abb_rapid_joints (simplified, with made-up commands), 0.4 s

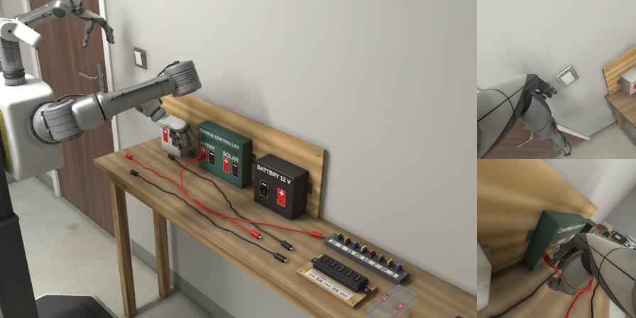R joints 97 41 -99 104 -114 100 -31, 592 -158 966, 19 -9 -98, 42 -89 16, 25, tips 15 30 134, 26 72 135, 7 71 135, -11 44 71. L joints 69 87 -29 125 88 -93 55, 552 353 1277, 0 0 -100, -100 0 0, 104, tips 9 10 133, 25 -112 135, 6 -113 135, -11 -113 131. Torso joints 726. Base. Camera -543 -1644 1859, 62 64 -45, 73 -69 1
T_ROB_R: MoveAbsJ [97.2,40.7,-99.5,103.5,-113.6,100.0,-30.7], v10, fine, tool0;
T_ROB_R: g_MoveTo 25.3;
T_ROB_R: Set_thumb [15.2,30.0,133.7];
T_ROB_R: Set_index [25.9,71.7,135.1];
T_ROB_R: Set_middle [6.5,71.2,135.1];
T_ROB_R: Set_ring [-11.1,43.7,71.4];
T_ROB_L: MoveAbsJ [69.2,87.5,-28.6,124.5,87.9,-93.1,55.0], v10, fine, tool0;
T_ROB_L: g_MoveTo 103.7;
T_ROB_L: Set_thumb [8.8,9.9,133.1];
T_ROB_L: Set_index [24.9,-112.5,134.8];
T_ROB_L: Set_middle [6.5,-112.6,135.3];
T_ROB_L: Set_ring [-11.4,-113.3,131.3];
Set_torso [726.4];
Set_base [0.0,0.0,0.0];

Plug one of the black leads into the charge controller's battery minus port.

T_ROB_R: MoveAbsJ [99.9,37.5,-102.6,111.3,-122.9,98.9,-32.6], v80, fine, tool0;
T_ROB_R: g_MoveTo 25.6;
T_ROB_R: Set_thumb [15.1,30.1,133.7];
T_ROB_R: Set_index [25.9,71.6,135.1];
T_ROB_R: Set_middle [6.8,71.3,134.8];
T_ROB_R: Set_ring [-11.1,43.7,71.5];
T_ROB_L: MoveAbsJ [69.3,87.4,-28.6,124.6,87.9,-93.1,55.0], v10, fine, tool0;
Set_base [-0.2,0.0,0.0];
